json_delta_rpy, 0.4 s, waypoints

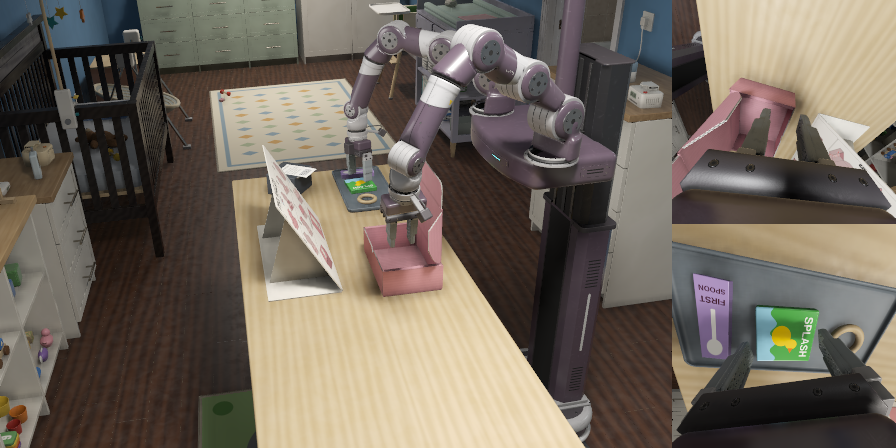R 414 -431 53, -1 10 -99, -33 94 10, 92. L 468 276 192, -1 -20 -98, 100 7 -2, 38. Base. Camera 845 1610 961, -15 -87 -47, -98 19 -4

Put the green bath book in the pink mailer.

{"right": {"position": {"x": -0.9, "y": -1.3, "z": -12.0}, "rotation": {"roll": 1.3, "pitch": 2.1, "yaw": -13.2}}, "left": {"position": {"x": 0.1, "y": -0.1, "z": 0.0}, "rotation": {"roll": -0.2, "pitch": -0.1, "yaw": 0.0}}, "base": {"forward": 0.2, "left": -0.2, "turn_left": 0.0}}
